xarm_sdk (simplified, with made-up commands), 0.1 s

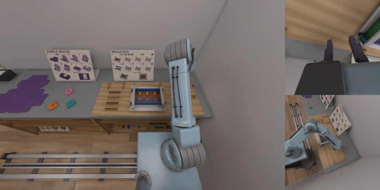R 576 -136 128, 0 0 -100, -50 87 0, 38. Base. Head 0 54. Camera 13 184 741, 59 0 -81, 0 -100 0
arm.set_servo_cartesian([576.4, -135.8, 127.8, 179.7, 0.0, -150.0])
arm.set_gripper_position(452)
base.move(0.0, 0.0, 0.0)
head.move(-0.2, 54.0)

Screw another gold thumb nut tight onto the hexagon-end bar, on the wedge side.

arm.set_servo_cartesian([563.2, -184.7, 127.8, 179.7, 0.0, -124.5])
base.move(0.0, 0.1, 0.0)
